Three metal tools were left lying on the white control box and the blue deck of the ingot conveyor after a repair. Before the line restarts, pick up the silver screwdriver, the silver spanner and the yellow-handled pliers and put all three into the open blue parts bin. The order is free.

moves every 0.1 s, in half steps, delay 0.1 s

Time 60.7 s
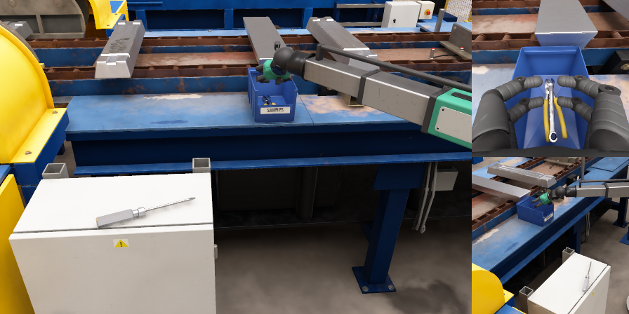C531 R535632622490548587599500511020t518482630i518518630m482518630r482482631e559602548

R464470428516474503500
R456488415506468502500
R455496417502468501500
R463498430500472500500
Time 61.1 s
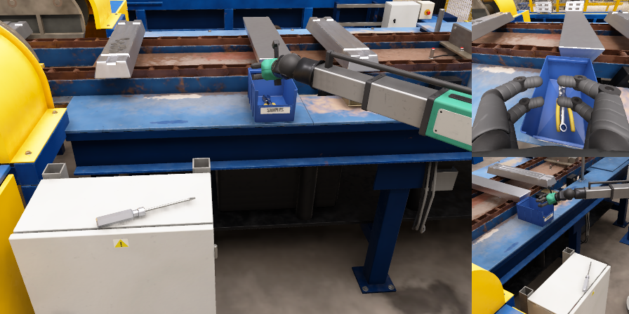C531 R526626605471538588595500532020t518482630i518518630m482518630r482482631e563602533

R475500455500482500500
R487500476500492500500
R494500492500496500500
hold
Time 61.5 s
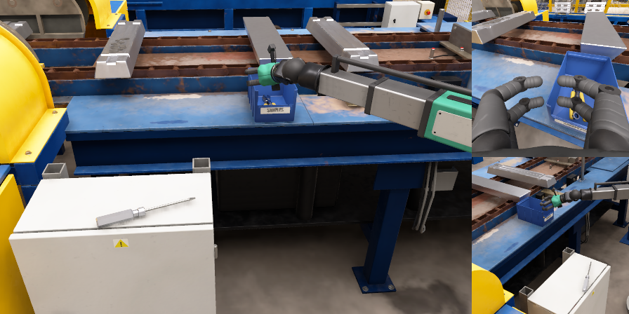C531 R521626596461538584591500542020t518482630i518518630m482518630r482482631e564602528

hold
hold
Rt500500501i500501501m500501501
Rt500494506i500507506m500507506r500494506
Rt500479515i500524516m500524516r500477516
